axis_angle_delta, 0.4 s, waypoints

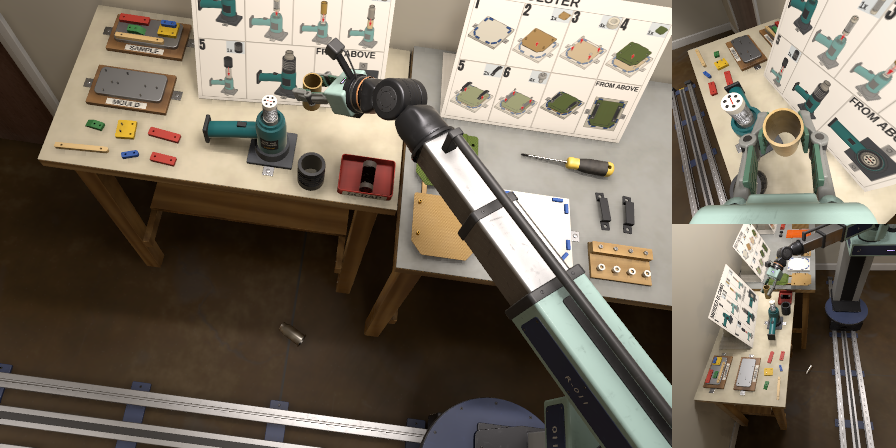R 634 -651 987, 72 -41 -55, -50 -87 0, 35. Base. Camera 566 11 1860, -2 -40 -92, -99 -12 7

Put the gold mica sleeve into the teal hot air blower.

position: 5.8 2.8 7.9; rotation: -0.35 -0.64 0.69 1.0; gripper: 0.0
base: 0.0 0.0 0.0
